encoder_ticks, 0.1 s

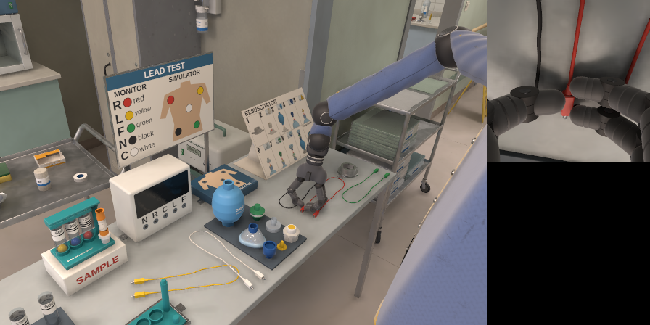R joints 88 55 -123 98 -50 6 -65, 683 -386 8, -5 22 -97, -96 -29 -1, 4, tips 0 -15 158, 15 10 160, -15 12 160. Torso joints 810. Base. Camera 31 584 862, 61 -61 -50, -69 -72 2
3053,2670,645,3160,1483,2115,1303,4,0,-15,158,15,10,160,-15,12,160,810,0,0,2048

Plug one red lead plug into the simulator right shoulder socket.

3059,2674,649,3166,1477,2116,1311,0,0,-6,154,15,4,157,-15,4,156,811,0,0,2048
